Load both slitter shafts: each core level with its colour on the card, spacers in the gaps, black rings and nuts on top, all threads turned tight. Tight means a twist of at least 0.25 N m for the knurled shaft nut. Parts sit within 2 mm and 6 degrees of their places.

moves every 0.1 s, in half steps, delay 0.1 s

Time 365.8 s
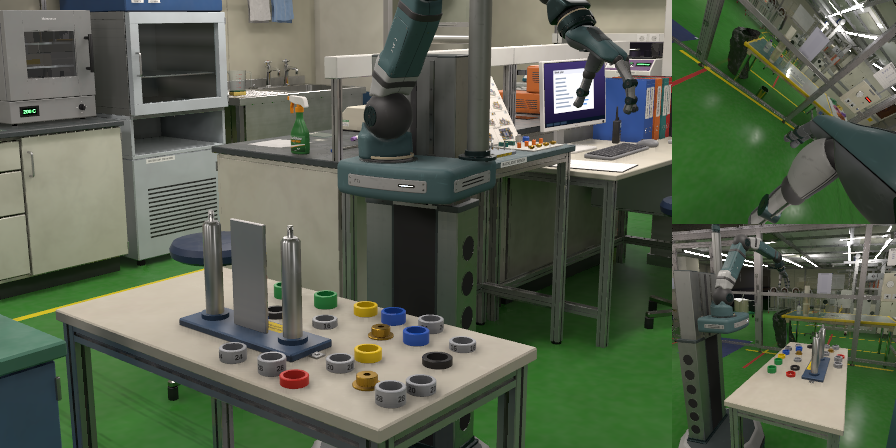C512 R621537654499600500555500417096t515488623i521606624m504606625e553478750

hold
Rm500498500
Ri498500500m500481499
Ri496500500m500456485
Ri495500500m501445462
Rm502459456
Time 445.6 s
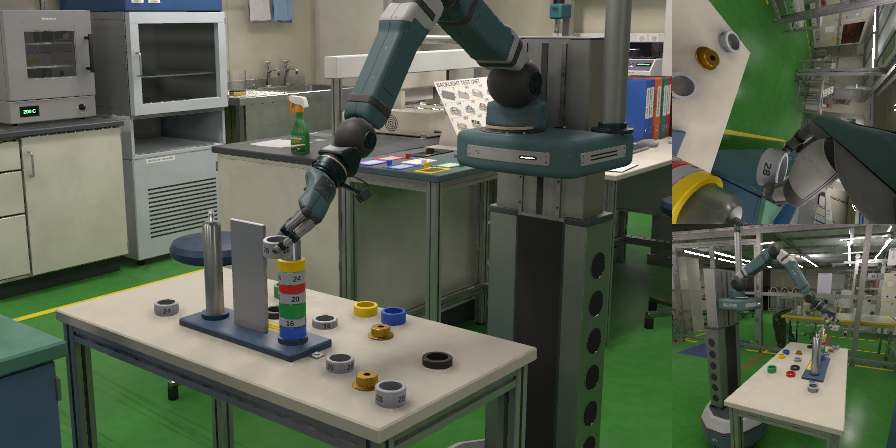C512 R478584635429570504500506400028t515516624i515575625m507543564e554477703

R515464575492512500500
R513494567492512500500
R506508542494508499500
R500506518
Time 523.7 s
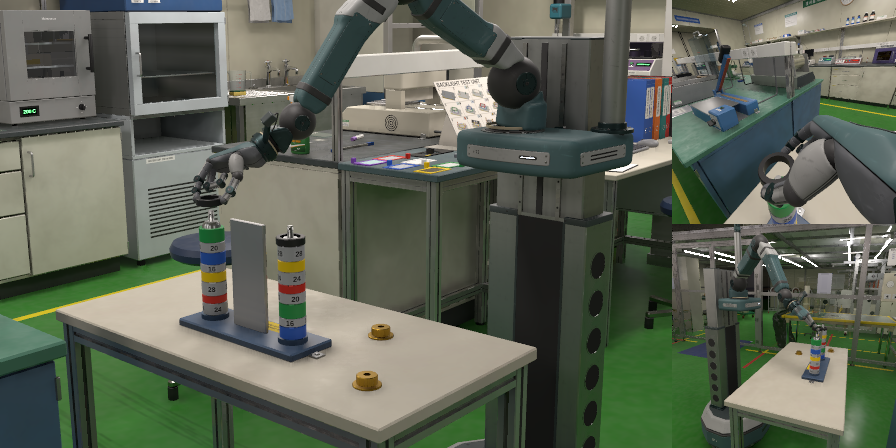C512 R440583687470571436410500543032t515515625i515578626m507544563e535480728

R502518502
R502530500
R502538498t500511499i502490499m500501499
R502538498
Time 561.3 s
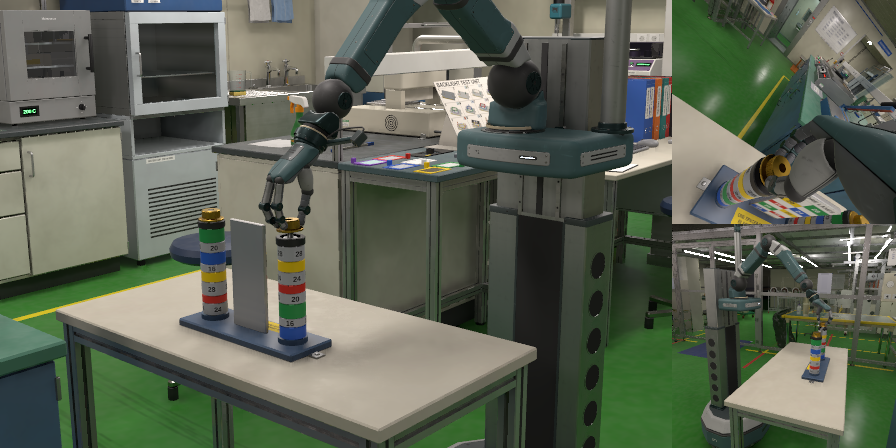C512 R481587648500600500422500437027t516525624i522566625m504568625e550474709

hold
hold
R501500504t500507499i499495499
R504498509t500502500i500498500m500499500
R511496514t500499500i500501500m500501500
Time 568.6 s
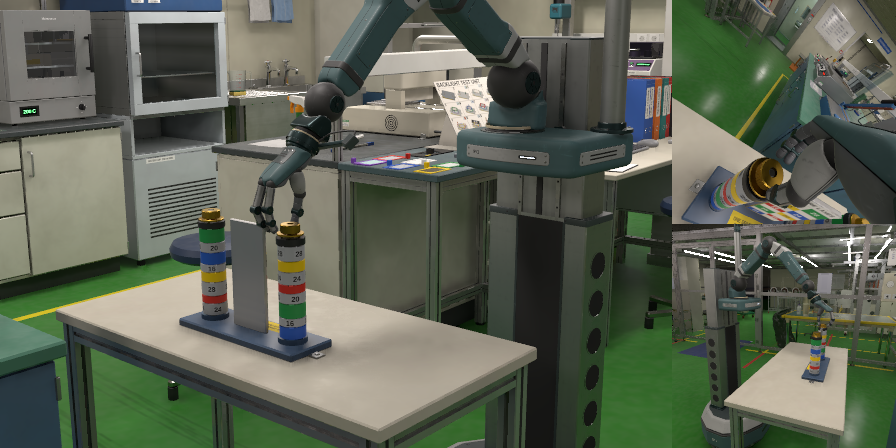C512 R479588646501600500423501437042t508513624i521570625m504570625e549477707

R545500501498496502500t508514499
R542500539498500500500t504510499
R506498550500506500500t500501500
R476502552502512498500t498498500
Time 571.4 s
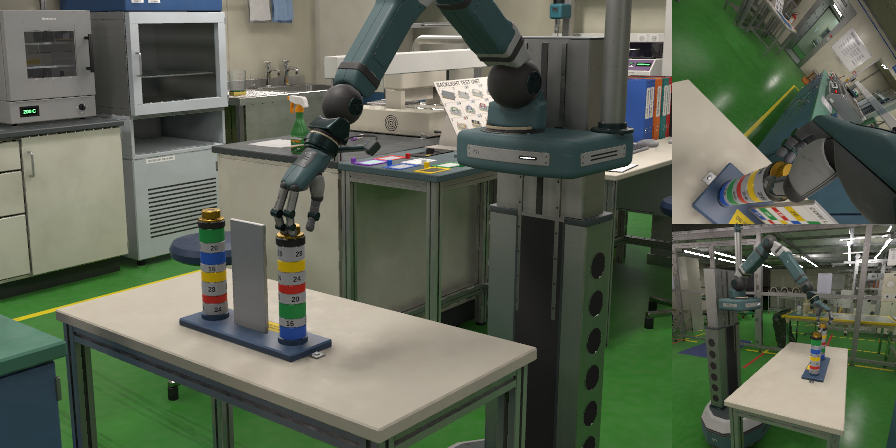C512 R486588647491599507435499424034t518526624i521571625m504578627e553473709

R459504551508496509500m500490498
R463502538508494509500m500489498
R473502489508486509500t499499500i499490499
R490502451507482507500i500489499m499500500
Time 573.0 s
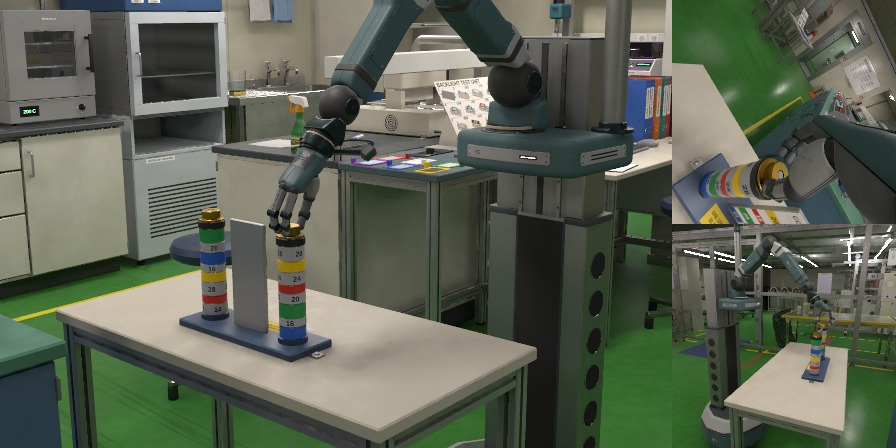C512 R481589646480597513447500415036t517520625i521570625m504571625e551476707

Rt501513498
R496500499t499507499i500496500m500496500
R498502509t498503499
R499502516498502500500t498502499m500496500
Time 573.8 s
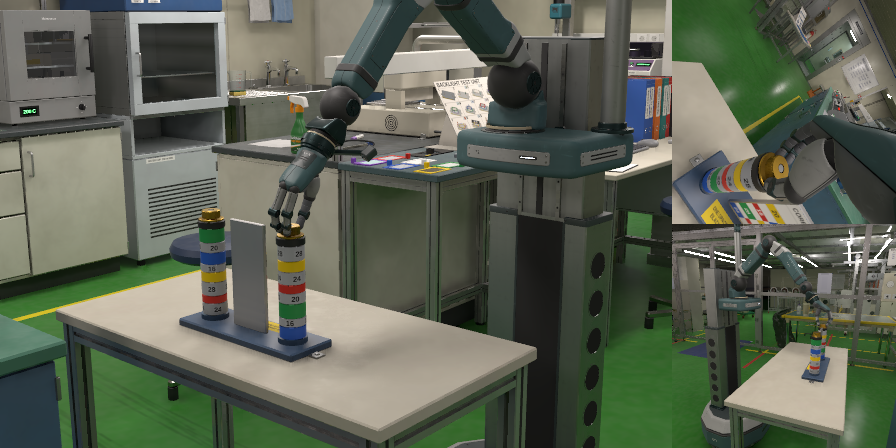C512 R481589648481597512445500416029t515524624i521568625m504568625e551475708

R497500505492516491500t502527491i499482494m500490496
R497500505489524486500t502525492i499482494
R495498505487528484500t502525492i499481494m501489496
R495498505484532483500
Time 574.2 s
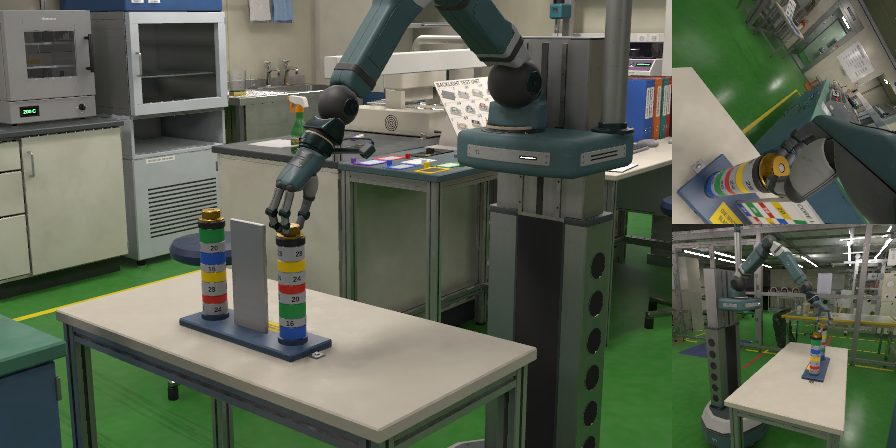C512 R481589648491599507433500425026t515526624i521567625m504567625e551475709

R495500507484534483500
R495500507483534485500
R495500507481532485500
R497500507481532487500
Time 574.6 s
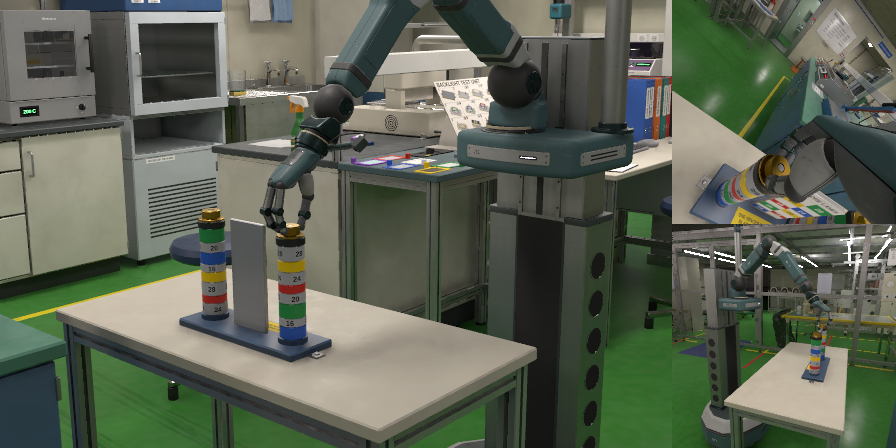C512 R481589648502600497419500441026t516526624i521566625m504567624e550475709

R498500509481532487500
R498500509482528489500
R499500506484524493500
R499500506489518494500m500491498
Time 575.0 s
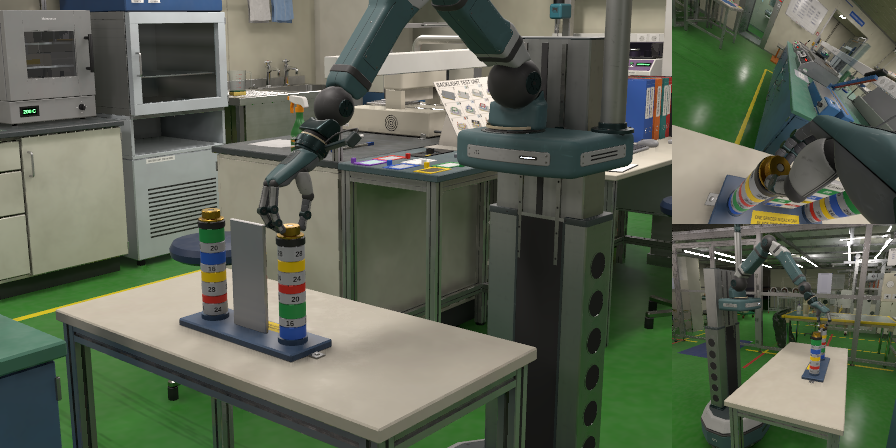C512 R480589648507598483409500459026t516526624i521566625m504567624e550475710

R499500506493510495500
hold
hold
Rt500519495i499487496m500494498
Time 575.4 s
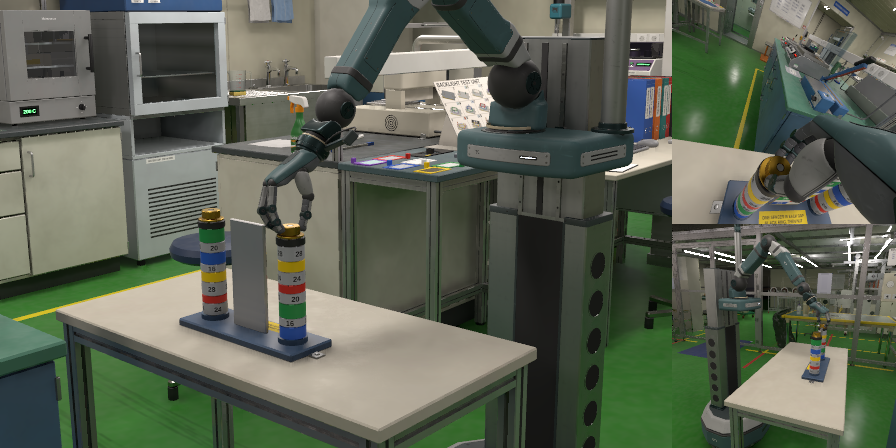C512 R480589648508597479406500465026t517526624i521566625m504567625e550475710

R501498504t500506499i500496499m500498500
Rt500499500i500501500m500501500
R501500504t500497500i500503500m500503500
hold
R504500499500498500500
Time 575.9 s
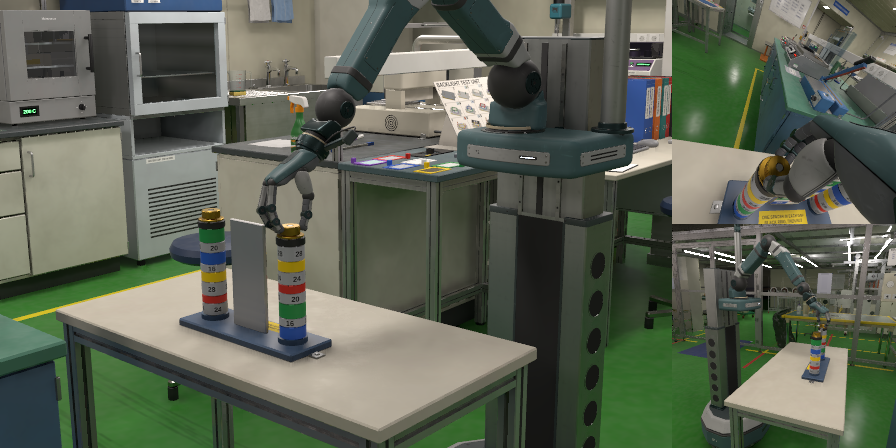C512 R480589649508597478406500465031t517523624i522569626m504569625e550474711

R522498486507484505500
R537498478516472507500
R522500498518472509500
R499502525518476509500m501492499
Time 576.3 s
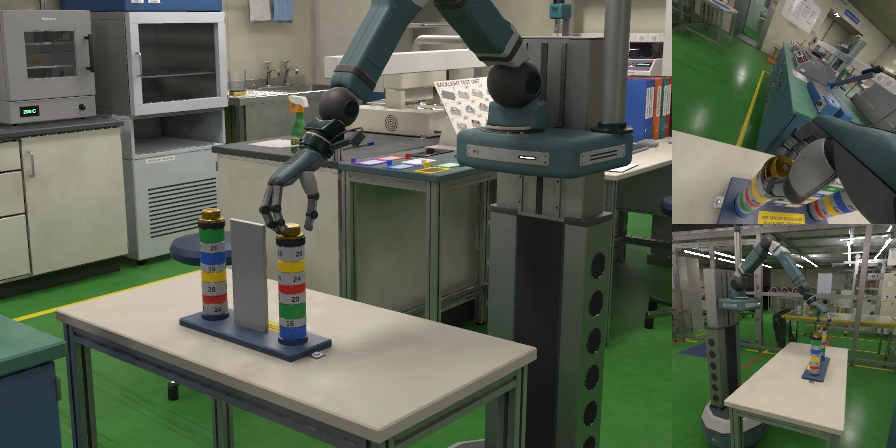C512 R484589647507599486412499453037t517522624i522570625m503578626e551474710

R483502550518482511500m501489498
R478502555518482511500m500487497
R474502515518476511500i498490499m500489497
R471500467519468513500i497485498m500497499
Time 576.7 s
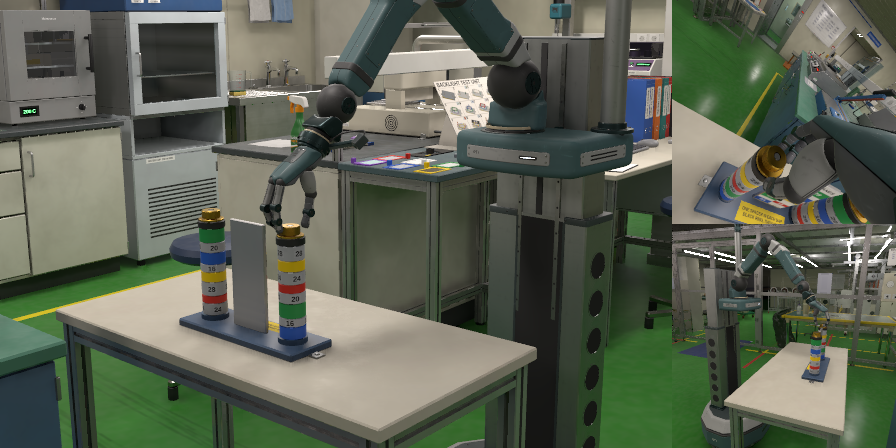C512 R480589654499600500420499440036t517522624i522579626m504567624e550474711

R494500448517464515500i499489498m500503501
R519502462513464516500i500497499
R526500489511468516500t503504500i501503501m500504501
R522500506511474516500t507507500
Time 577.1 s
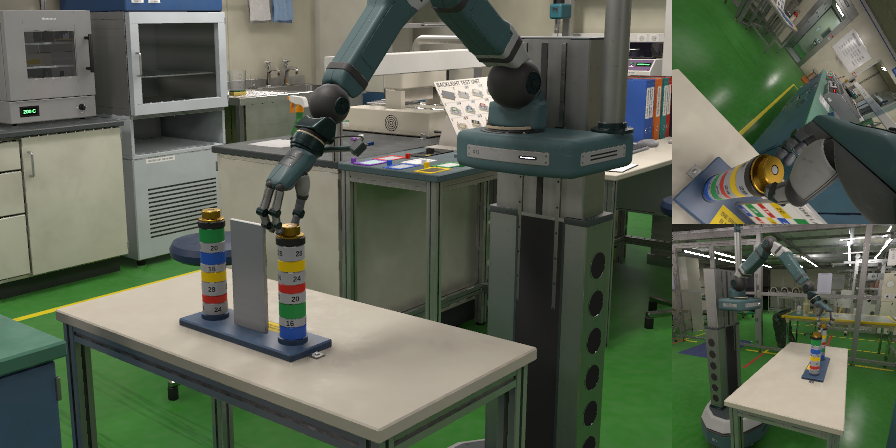C512 R480589647487599510439500421035t512517624i521566625m504568625e550476708

R510500508506486511500t504506499m500501500
Rt501503500i500502500
R499500504t499500500m500501500
hold
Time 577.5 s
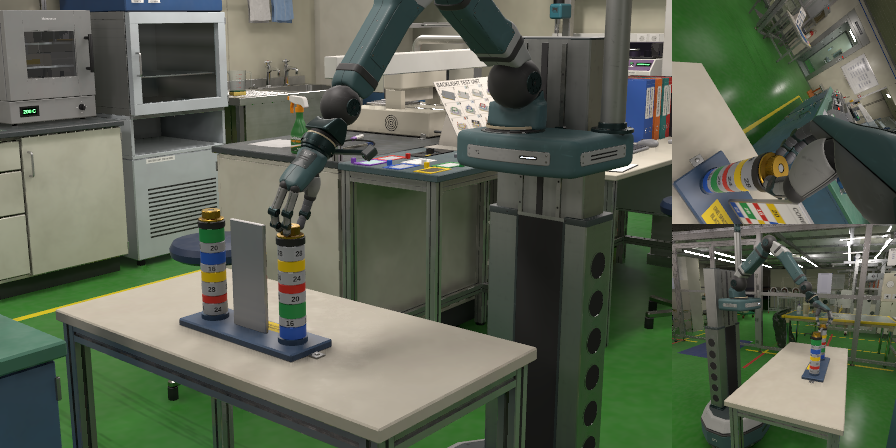C512 R481589648480597512446499416031t517524624i522570626m504570625e551474708

Rt498504500i500494500m500496500
R500502502i500494500
Ri500499499m500499500
Rt500505499i499495499m500499500
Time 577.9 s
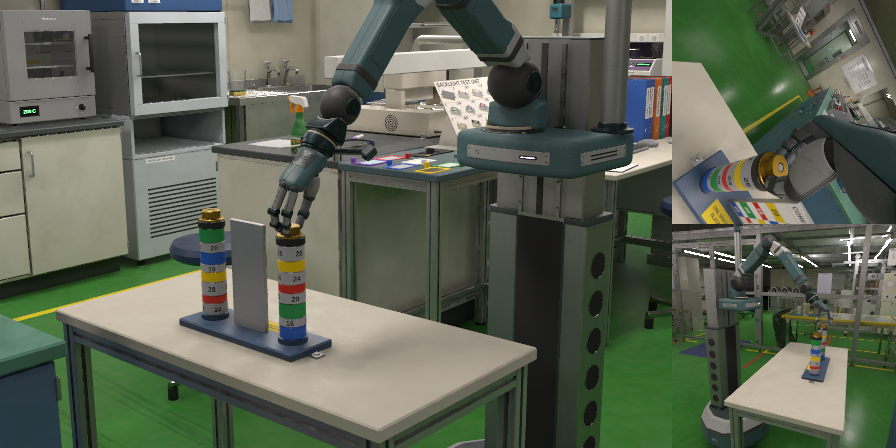C512 R481589648480597512446499416029t516526624i522570626m504570625e551474708

Rt501516496i499488497m500495498
R498500500500502498500t502525492i499481495m500491497
R498500500497508495500t502526490i499480493m501490496
R496500503494516489500t502527490i499480493m501490496
R495500503491522485500m501490497
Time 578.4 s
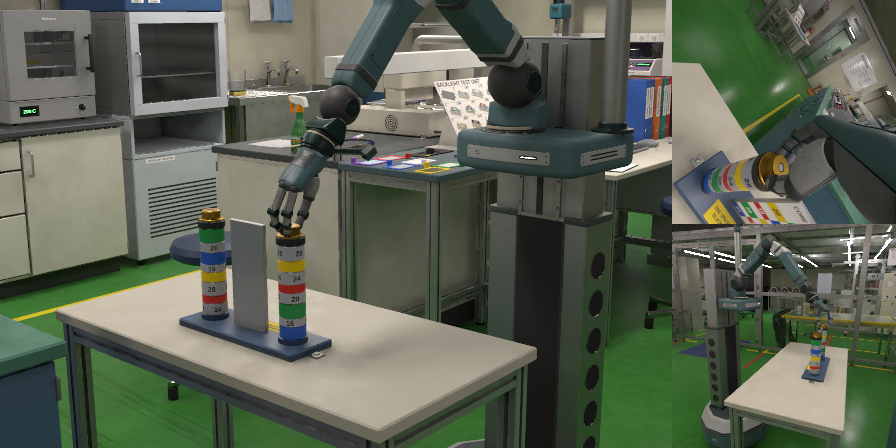C512 R481589648485598511441500419026t515527624i522567625m504568625e551475708

R495500503487526484500
R495500505485530485500t505528490
R493500505483532485500
R493500507482534483500
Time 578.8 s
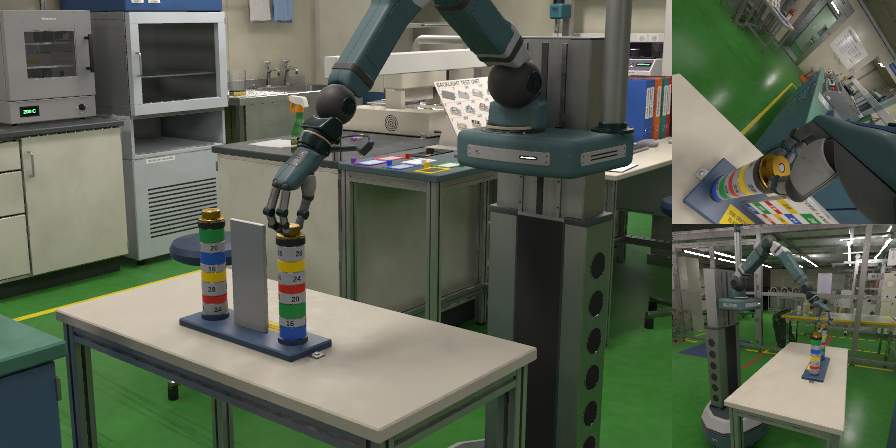C512 R481589648496600504428500431026t511527624i523566625m505569625e550475709

R493500507481534485500t510528490i497483494
R492500510481534485500t513528490m499487496
R492500510481532487500
R492500512482530489500t516528491
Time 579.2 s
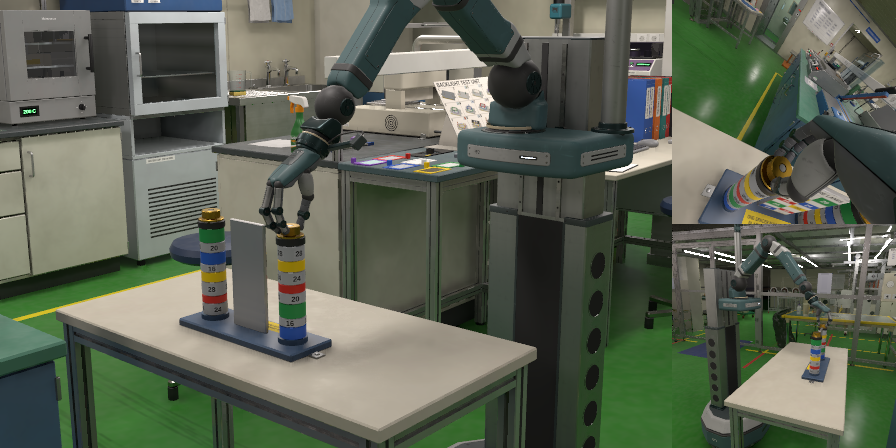C512 R481589648505599491414500450025t508528623i523565625m504570625e550475710

R492500512482526491500
R492500512487522494500t518528490
R492500512491514496500
Rt520529490
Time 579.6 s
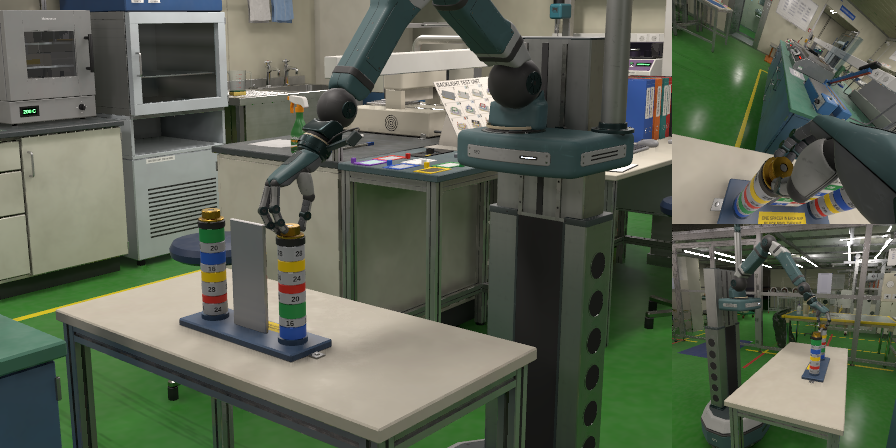C512 R481589647508598479407499463026t507528623i523565625m503571625e550474710

hold
R492500512t521529489i497483494
Rt516522493i497487496m500489497
Rt506508499i499495499m500496499
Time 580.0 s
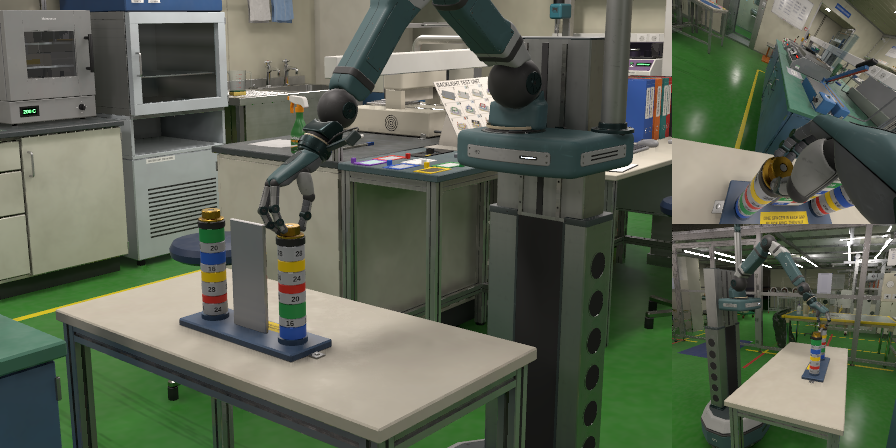C512 R481589648508597479407500464026t509527624i523567626m503569625e550474710

R495502507t498499500i501500500m500502500
Rt497497499i501502499m500506500
R497500505t498496499i500504499m500507500
R496490503t503482500i500516500m500514501
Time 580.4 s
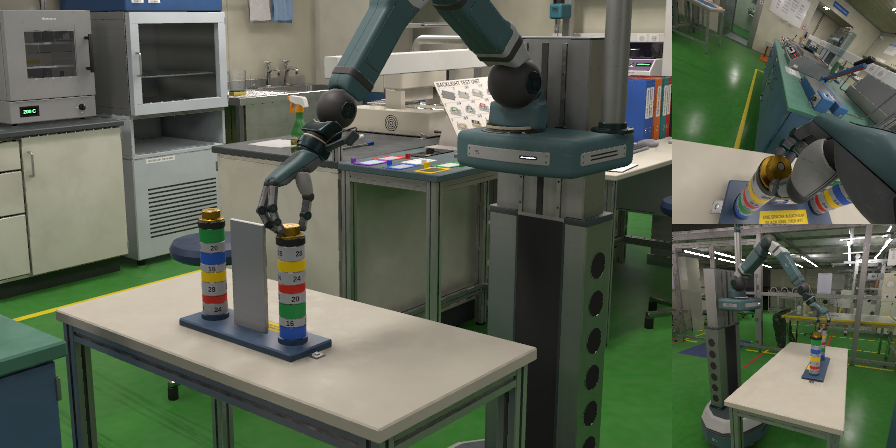C512 R480589649508597478406500465033t508524623i524570625m503573625e550474710

R498476500t505473500i498529499m501525500
R504458499502496502500t506469500i498533499m501523501
R510446500505490503500m501521499
R531450502512480508500t503488499i499509499
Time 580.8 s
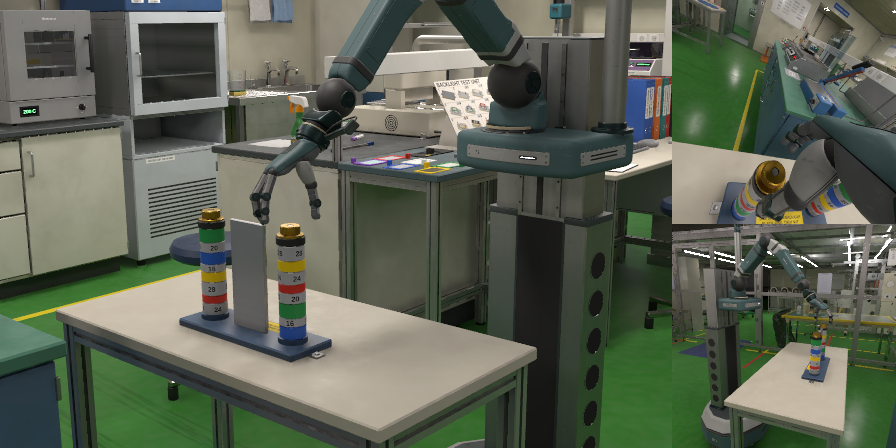C512 R481581649508598480407499462096t514491624i522605624m504600626e553470713

R554462504517466513500
R572472502522454518500m500502500
R578476503526448519500
R578478503526448519500
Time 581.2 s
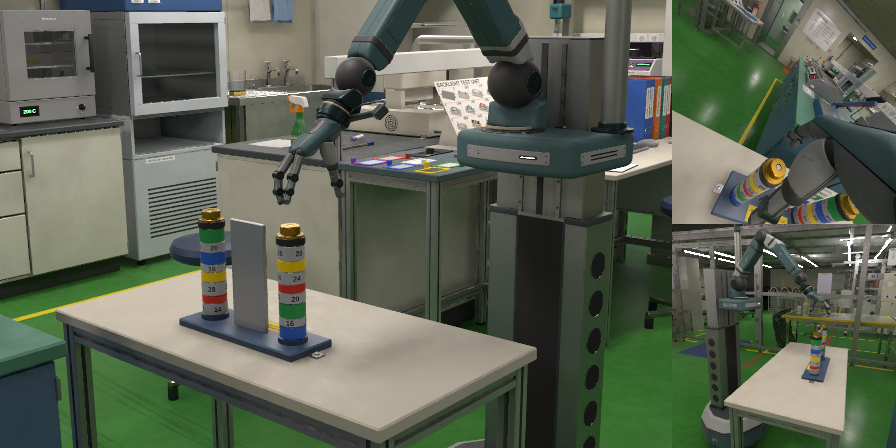C512 R495574650499600497424497435096t515488623i521606624m504606625e563463716

R572480502522452518500
R555484501517462515500
R539490500512472510500
R522496500507484505500
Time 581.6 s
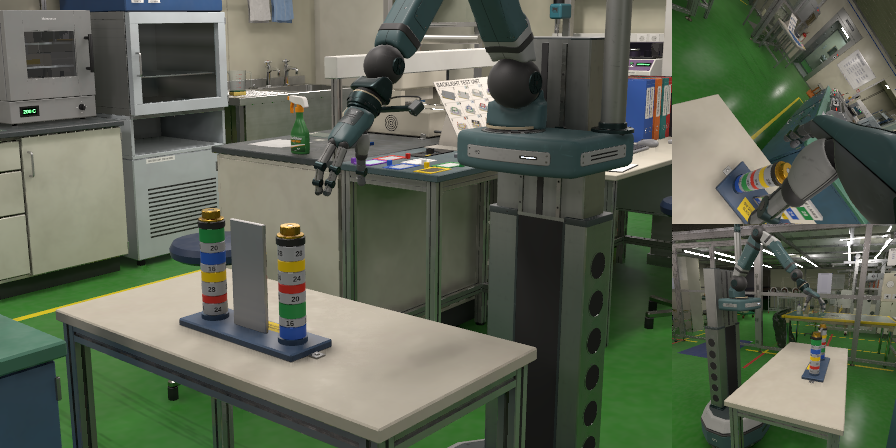C512 R506571652486599508446499416096t515487623i521606624m504606625e570458720

R510498498
R504498497
R502500498500500500500
hold
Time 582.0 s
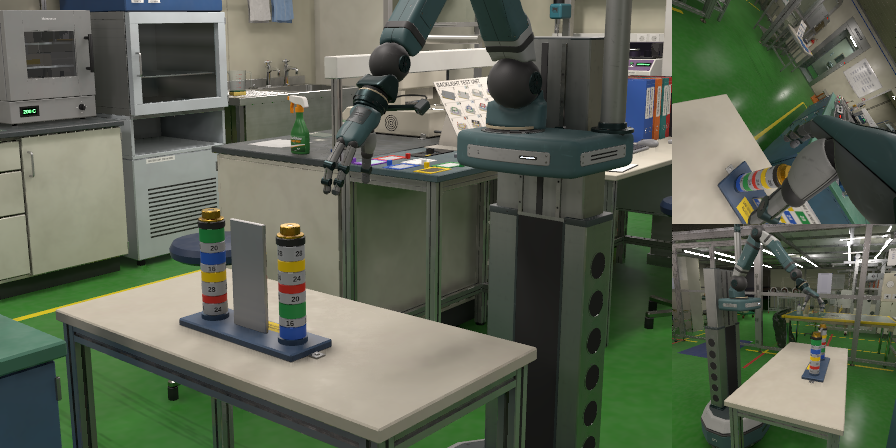C512 R507571651485598509449500414096t515487623i521606624m504606625e571458720

R500500500
hold
hold
hold
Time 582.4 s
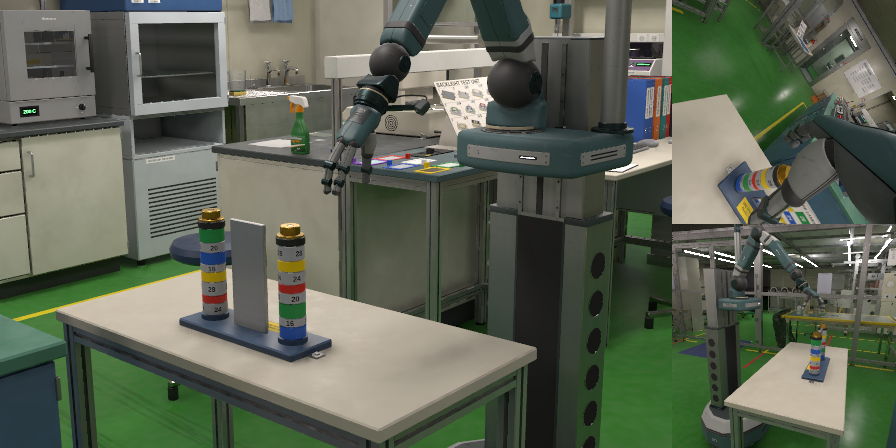C512 R508571651485598509449500414096t515487623i521606624m504606625e571458720

hold
hold
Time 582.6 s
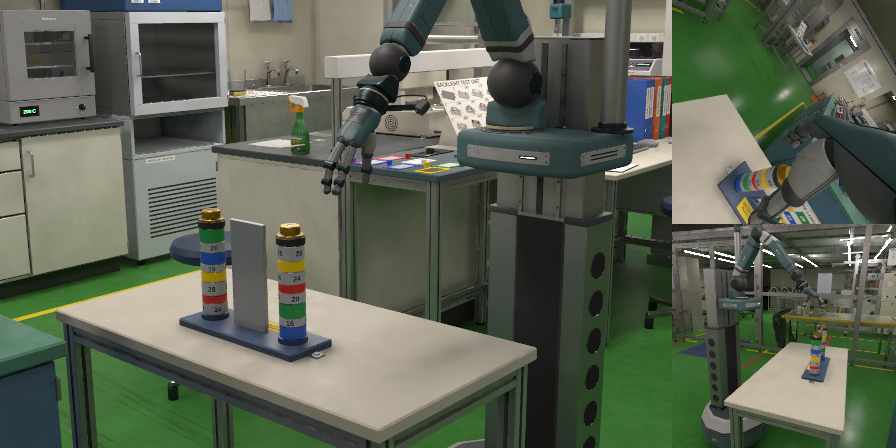C512 R508571651485598509449500414096t515487623i521606624m504606625e571458720

hold
hold
hold
hold
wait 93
done
